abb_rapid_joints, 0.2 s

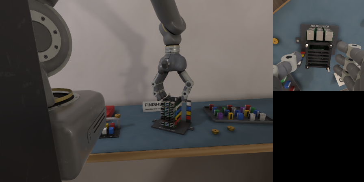R joints 40 25 1 112 -14 50 -111, 443 -315 139, 0 -1 -100, 51 86 -1, 77, tips 0 -51 176, 30 49 178, 0 49 178, -30 49 178. Torso joints 758. Base. Camera -194 -197 310, 97 5 -23, 5 -100 -4
MoveAbsJ [39.7,24.7,0.7,112.3,-14.2,49.9,-111.0], vmax, fine, tool0;
g_MoveTo 76.5;
Set_thumb [0.0,-50.9,175.6];
Set_index [30.3,48.6,178.0];
Set_middle [0.0,48.9,178.4];
Set_ring [-30.3,48.7,178.2];
Set_torso [758.3];
Set_base [0.0,0.0,0.0];

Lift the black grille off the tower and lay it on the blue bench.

MoveAbsJ [40.1,25.6,1.0,112.3,-13.5,49.1,-111.3], vmax, fine, tool0;
g_MoveTo 77.1;
Set_thumb [0.0,-50.8,176.2];
Set_index [30.3,49.0,178.0];
Set_middle [0.0,49.2,178.4];
Set_ring [-30.3,49.0,178.2];
Set_base [-0.1,0.0,0.0];
